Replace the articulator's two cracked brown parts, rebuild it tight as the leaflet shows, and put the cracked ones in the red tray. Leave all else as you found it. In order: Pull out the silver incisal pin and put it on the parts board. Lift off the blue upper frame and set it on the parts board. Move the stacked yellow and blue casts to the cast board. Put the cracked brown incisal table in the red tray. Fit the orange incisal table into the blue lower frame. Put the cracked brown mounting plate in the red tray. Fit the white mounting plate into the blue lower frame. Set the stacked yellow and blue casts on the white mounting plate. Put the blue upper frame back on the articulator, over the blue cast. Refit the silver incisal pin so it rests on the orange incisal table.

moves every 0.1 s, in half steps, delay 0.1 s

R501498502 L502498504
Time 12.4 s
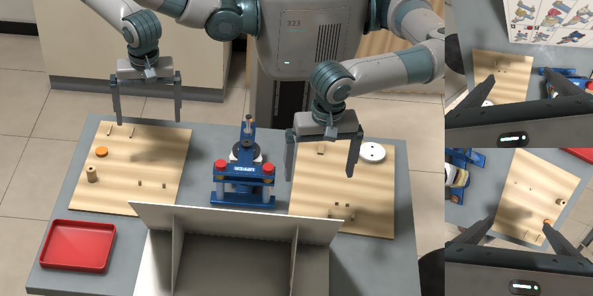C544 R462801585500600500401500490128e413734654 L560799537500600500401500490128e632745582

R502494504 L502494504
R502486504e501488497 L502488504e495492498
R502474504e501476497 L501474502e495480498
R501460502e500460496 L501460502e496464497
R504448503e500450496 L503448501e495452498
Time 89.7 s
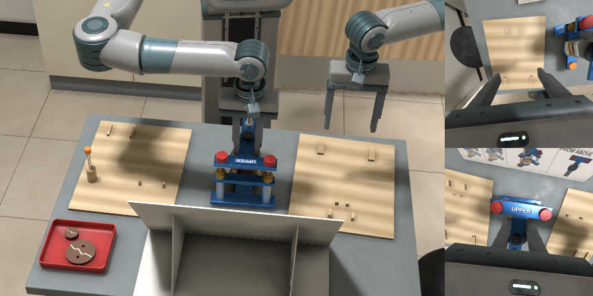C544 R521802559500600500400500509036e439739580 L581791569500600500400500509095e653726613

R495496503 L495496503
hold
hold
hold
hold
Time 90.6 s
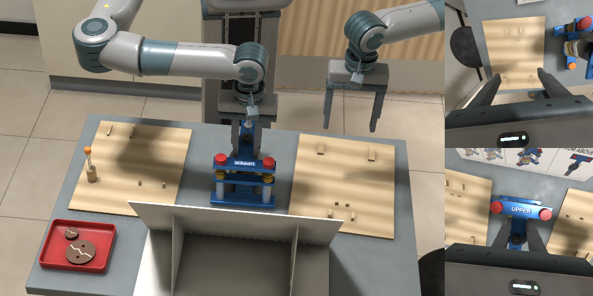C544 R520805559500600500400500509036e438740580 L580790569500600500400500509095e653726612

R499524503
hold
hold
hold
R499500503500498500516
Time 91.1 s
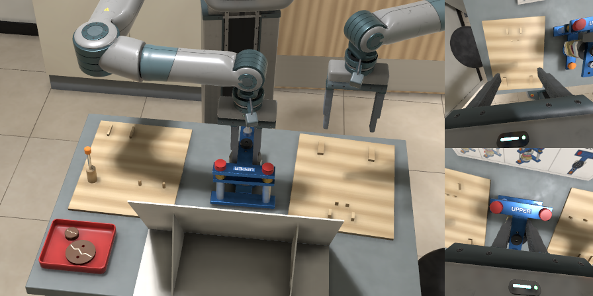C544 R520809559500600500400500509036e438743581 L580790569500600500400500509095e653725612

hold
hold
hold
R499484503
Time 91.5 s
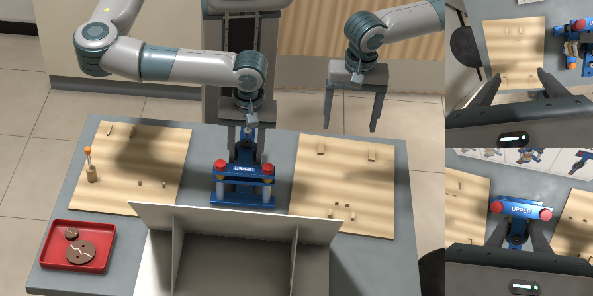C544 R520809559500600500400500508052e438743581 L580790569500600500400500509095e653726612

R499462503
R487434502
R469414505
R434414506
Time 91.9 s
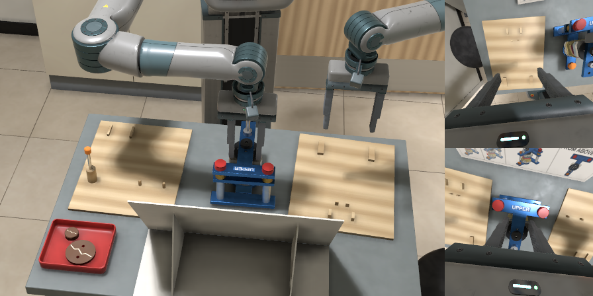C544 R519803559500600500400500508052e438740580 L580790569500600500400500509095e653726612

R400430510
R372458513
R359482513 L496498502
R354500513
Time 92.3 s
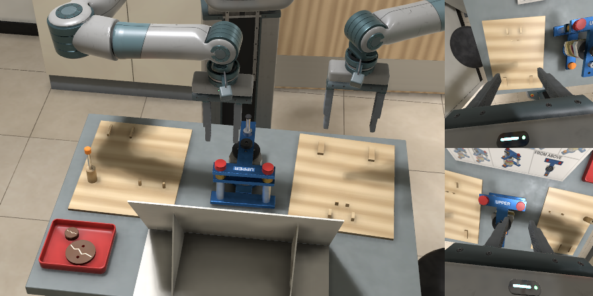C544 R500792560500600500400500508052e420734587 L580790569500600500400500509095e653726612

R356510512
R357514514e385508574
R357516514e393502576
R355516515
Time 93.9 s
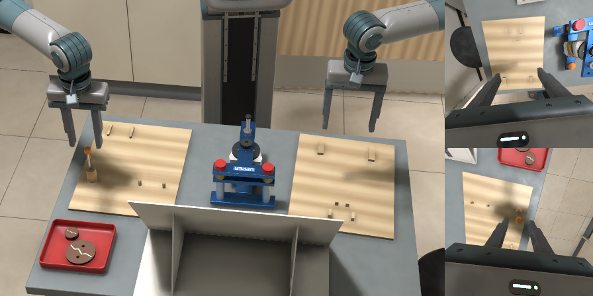C544 R426804566500600500400500508052e371737631 L580790569500600500400500509095e653726612

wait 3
R503496501
R505496502
hold
hold
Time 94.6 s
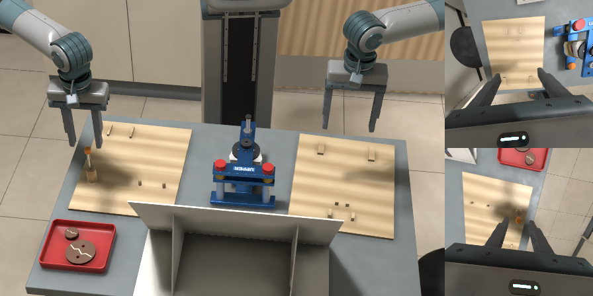C544 R427803566500600500400500508052e372737631 L580790569500600500400500509095e653726612

hold
hold
R501512502
R501528502e503506496
R501538502e503508496
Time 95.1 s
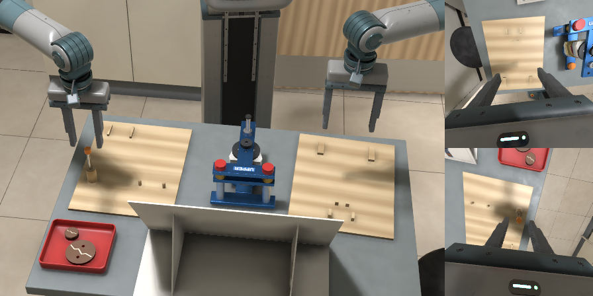C544 R427804566500600500400500508052e372738631 L580790569500600500400500509095e653726612

R501538502e503508496
R502524504
R502512504
hold
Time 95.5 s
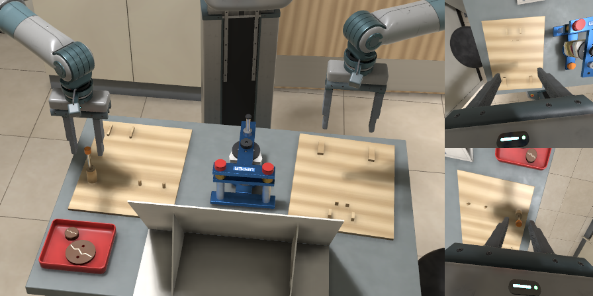C544 R427810566500600501400500508052e372739631 L580790569500600500400500509095e653725612

hold
hold
R501496502498502501460
R501496502498502501460
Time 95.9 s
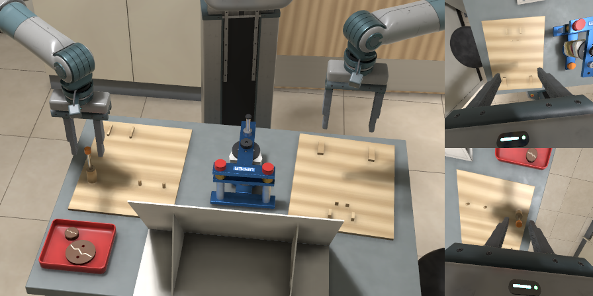C544 R427811566500600500400500508052e372739631 L580790569500600500400500509095e653725612

R501496502500500500460
R501498502500500500484
hold
hold
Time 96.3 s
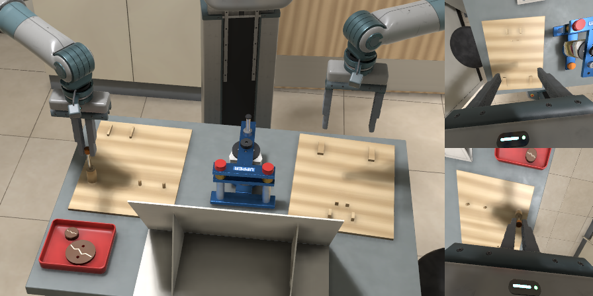C544 R427810566500600500400500509015e372739631 L580790569500600500400500509095e653725612

R504486503
R504466503
R503438501
R501414502
R516404505
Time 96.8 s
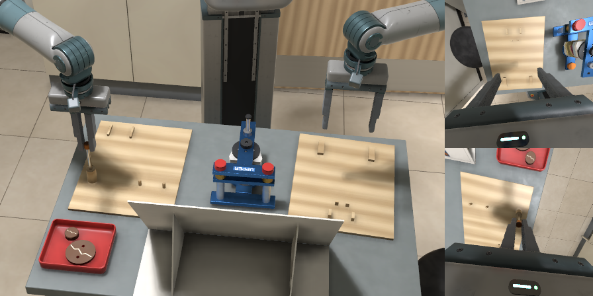C544 R427805566500600500400500509015e372738631 L580790568500600500400500509095e653725612

R541406511
R573420519
R600438526e536478442
R619454527e547482434
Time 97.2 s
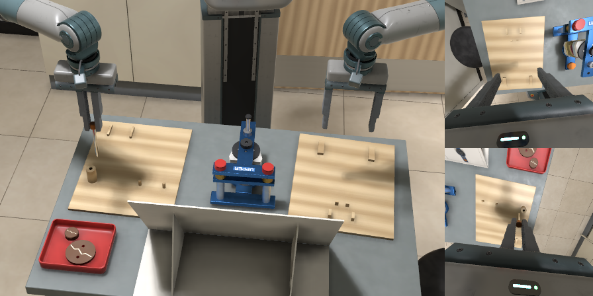C544 R434790567500600499400500509015e373734628 L580790569500600500400500509095e653725612

R628464532e556480425
R630468531
R631470533
R631470533
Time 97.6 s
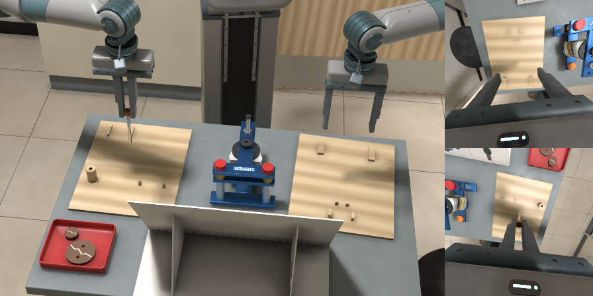C544 R455784572499600500400499509015e381730617 L580791569500600500400500509095e653726612

R631472533
R631472533
R630472531e597476422
R631470533
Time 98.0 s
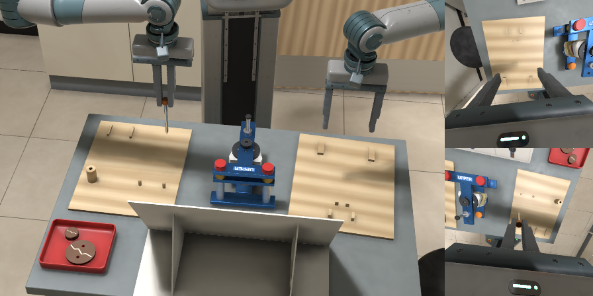C544 R479779578499600500400499509015e399727599 L580790569500600500400500509095e653726612

R630470531
R629470534
R628472532
R626472533e621474448
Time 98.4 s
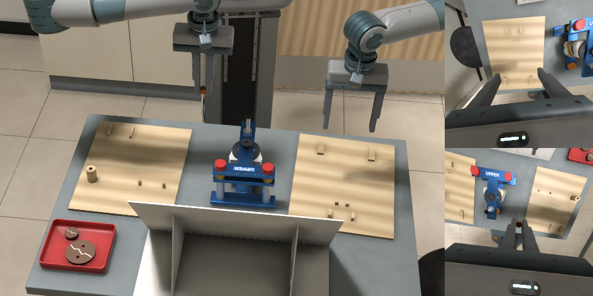C544 R498775582499600500400499509015e413723591 L580790569500600500400500509095e653726612

R624474532e619472456
R608484528e608478466
R585498522
R555508515
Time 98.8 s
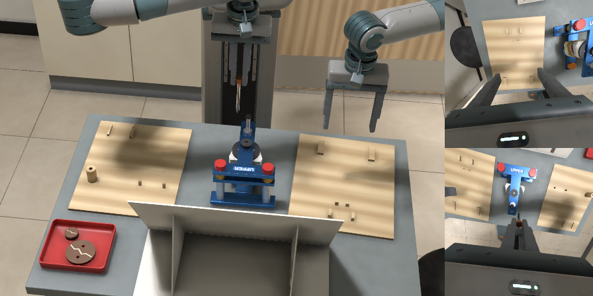C544 R518772587499600500400499509015e433718582 L580790569500600500400500509095e653725612

R527508509
hold
hold
hold
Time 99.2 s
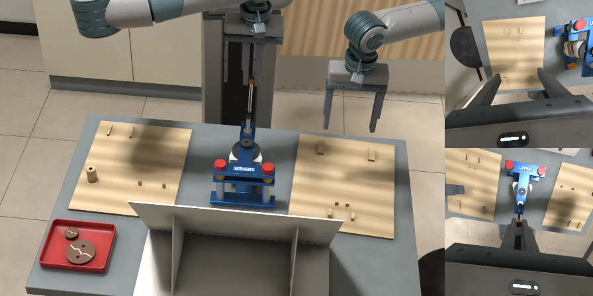C544 R523773588500600500400500509015e440718581 L580791569500600500400500509095e653725612

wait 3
R496498502
hold
R496498502
R496500502
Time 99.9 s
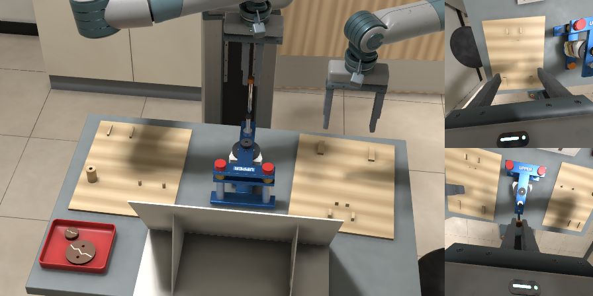C544 R523773588500600500400500509015e440718581 L580790569500600500400500509095e653725612

hold
hold
hold
R499512503
R501526502
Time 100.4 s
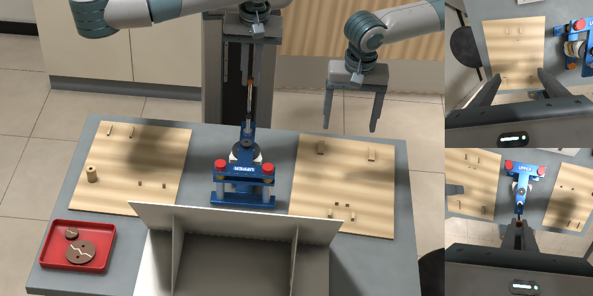C544 R523773588500600500400500509015e439718581 L580790569500600500400500509095e653725612

R501542502502500499500
R501548502
R499548503
R497538504
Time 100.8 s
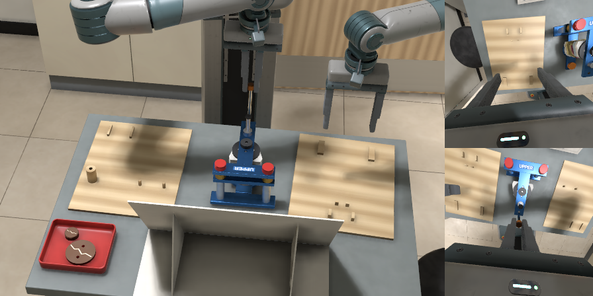C544 R523780588500600501400500509015e439724580 L580790569500600500400500509095e653725612

R497524504
hold
R499502503
hold
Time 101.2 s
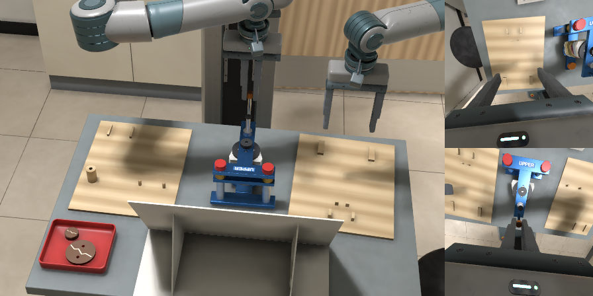C544 R523784588500600501400500509015e439726580 L580790569500600500400500509095e653725612

hold
R499516503
R499536503
R499562503
R499576503
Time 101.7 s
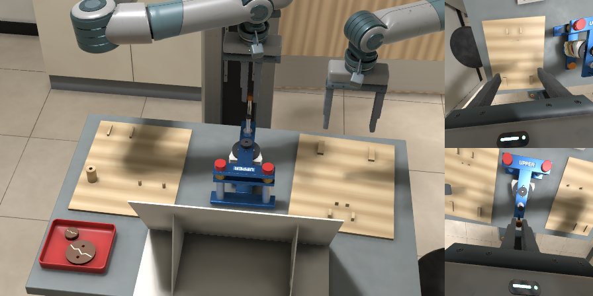C544 R523787588500600501400500509015e439728580 L580790569500600500400500509095e653725612

R498580501
R499574503e496546502
R499560503
R499544503
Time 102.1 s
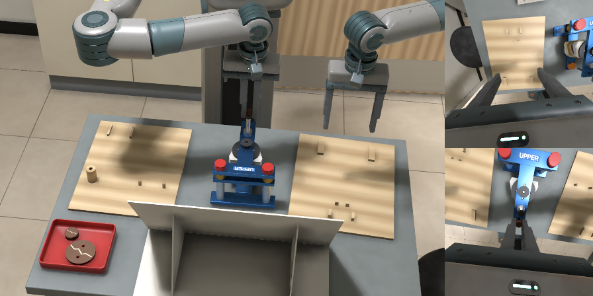C544 R523800588500600501400500509015e439736580 L580791569500600500400500509095e653725612

R499526503
hold
hold
hold
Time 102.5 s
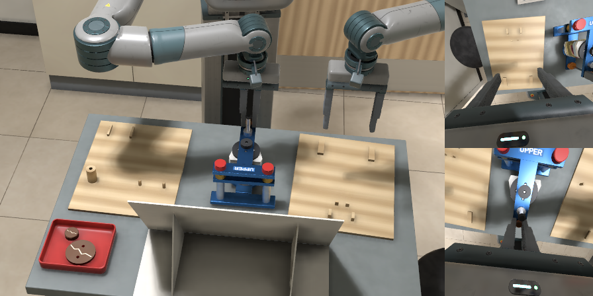C544 R523805588500600501400500509015e439739580 L580790569500600500400500509095e653726612

R498500501500502500540
R498500501500502500540
R498500501500500500540
R499498503498500501533
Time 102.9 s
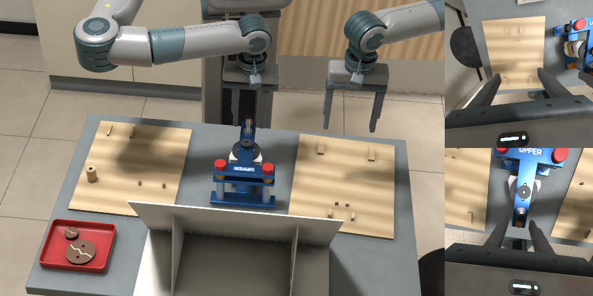C544 R523806587500600501400500509056e438740580 L580791569500600500400500509095e653726612

hold
hold
R497488504
R496472506
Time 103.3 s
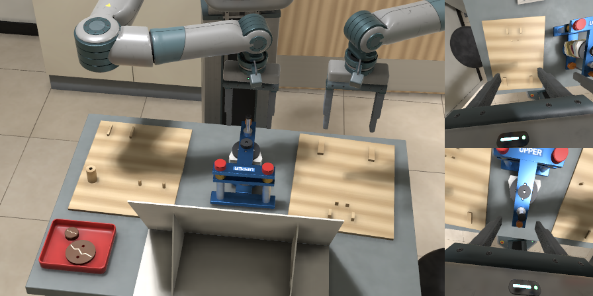C544 R523806588500600500400500509086e439739580 L580790569500600500400500509095e653726612

R494448514
R492426529
R487410545
R481404561
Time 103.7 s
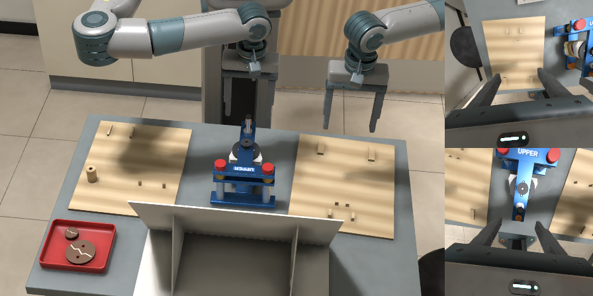C544 R522795591500600500400500509086e438733580 L580790569500600500400500509095e653726612

R479408569
R478416572e491436505
R479432564e496448504
R482454554e493464504
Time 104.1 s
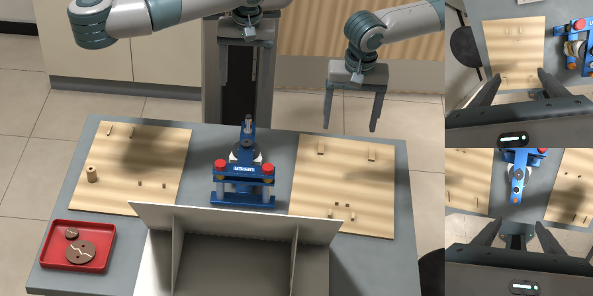C544 R519781602500600499400500509086e437722581 L580790569500600500400500509095e653726612

R486476539
hold
R496496511
R498498505502500499500
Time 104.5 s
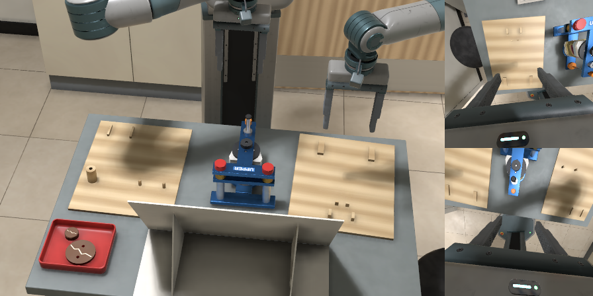C544 R517778607500600500400500509086e437720581 L580790569500600500400500509095e653726612

hold
hold
hold
hold
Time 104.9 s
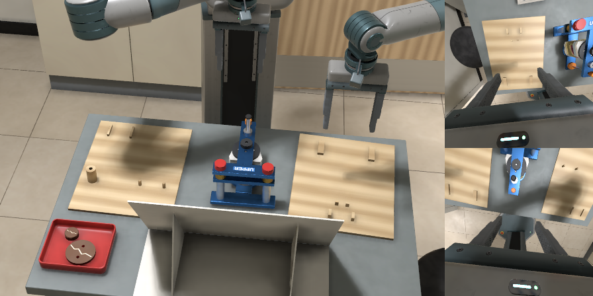C544 R517778607500600501400500509086e437720581 L580790569500600500400500509095e653726612

hold
hold
hold
hold
